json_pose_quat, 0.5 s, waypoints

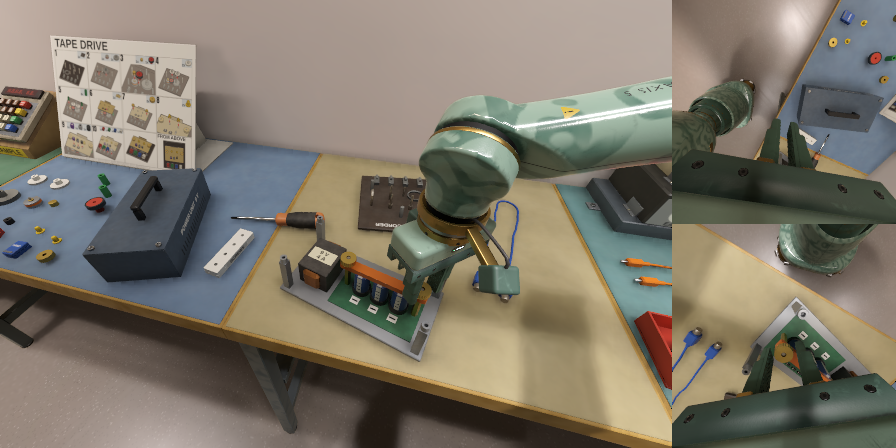R 433 -119 920, 0 0 -100, -45 90 0, 32. L 440 361 1124, 0 0 -100, 100 0 0, 12. Base. Head 0 43. Camera 204 0 1254, 73 0 -68, 0 -100 0
{"right": {"position": [0.433, -0.119, 0.920], "rotation": [0.003, -0.229, 0.973, 0.001], "gripper": 0.032}, "left": {"position": [0.440, 0.361, 1.124], "rotation": [0.003, -0.708, -0.706, 0.000], "gripper": 0.012}, "base": [0.000, 0.000, 0.000], "head": [0.001, 0.751]}

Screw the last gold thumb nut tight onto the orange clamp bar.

{"right": {"position": [0.434, -0.120, 0.920], "rotation": [0.002, -0.230, 0.973, 0.001], "gripper": 0.018}}
